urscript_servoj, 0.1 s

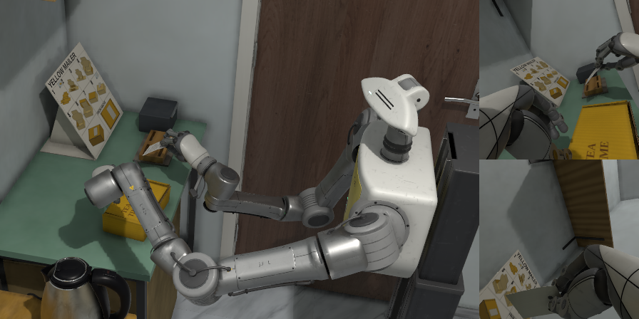R joints 14 13 -17 99 -79 -53 66, 679 -304 154, 71 -60 -35, 42 -4 91, 0, tips 18 45 134, 26 57 136, 7 58 134, -11 47 60. L joints 65 25 -42 74 86 -56 -16, 758 -50 138, -4 -37 -93, -45 84 -31, 22, tips 15 -32 134, 25 -70 135, 7 -70 135, -11 -44 71. Torso joints 617. Base. Camera 273 1370 1347, 9 -81 -58, -98 -16 8
servoj([0.2446, 0.2236, -0.2974, 1.7360, -1.3792, -0.9247, 1.1468]) # right
rq_move(255) # right
set_thumb([0.018, 0.045, 0.134]) # right
set_index([0.026, 0.057, 0.136]) # right
set_middle([0.007, 0.058, 0.134]) # right
set_ring([-0.011, 0.047, 0.060]) # right
servoj([1.1263, 0.4428, -0.7353, 1.2875, 1.5079, -0.9704, -0.2750]) # left
rq_move(201) # left
set_thumb([0.015, -0.032, 0.134]) # left
set_index([0.025, -0.070, 0.135]) # left
set_middle([0.007, -0.070, 0.135]) # left
set_ring([-0.011, -0.044, 0.071]) # left
set_torso([0.617])
set_base([0.000, 0.000, 0.0000])

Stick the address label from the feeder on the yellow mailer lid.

servoj([0.3090, 0.2005, -0.4341, 1.6910, -1.3981, -1.0761, 1.1476]) # right
set_thumb([0.017, 0.055, 0.131]) # right
set_index([0.025, 0.052, 0.134]) # right
set_middle([0.007, 0.054, 0.133]) # right
set_index([0.026, -0.070, 0.136]) # left
set_middle([0.007, -0.070, 0.136]) # left
set_ring([-0.011, -0.044, 0.072]) # left
set_base([0.000, 0.000, 0.0002])
